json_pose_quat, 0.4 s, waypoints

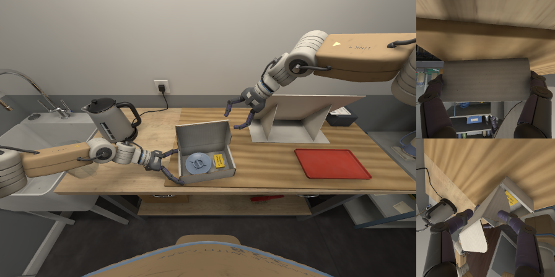R 523 -94 227, 7 52 -85, -70 -59 -41, 46, tips 0 -32 146, 0 31 147. L 420 119 45, 11 -81 -57, 99 14 -1, 126, tips 0 82 141, 0 -81 141. Base. Head 0 48. Camera 96 1 595, 66 0 -75, 0 -100 0
{"right": {"position": [0.523, -0.094, 0.227], "rotation": [0.263, -0.888, 0.371, 0.072], "gripper": 0.046, "thumb": [0.000, -0.032, 0.146], "index": [0.000, 0.031, 0.147]}, "left": {"position": [0.420, 0.119, 0.045], "rotation": [0.349, 0.579, 0.670, -0.307], "gripper": 0.126, "thumb": [0.000, 0.082, 0.141], "index": [0.000, -0.081, 0.141]}, "base": [0.000, 0.000, 0.000], "head": [0.002, 0.839]}

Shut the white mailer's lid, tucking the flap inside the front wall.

{"right": {"position": [0.515, -0.090, 0.219], "rotation": [0.264, -0.889, 0.367, 0.077]}, "left": {"rotation": [0.348, 0.579, 0.670, -0.307], "thumb": [0.000, 0.054, 0.149], "index": [0.000, -0.038, 0.150]}, "head": [0.003, 0.837]}
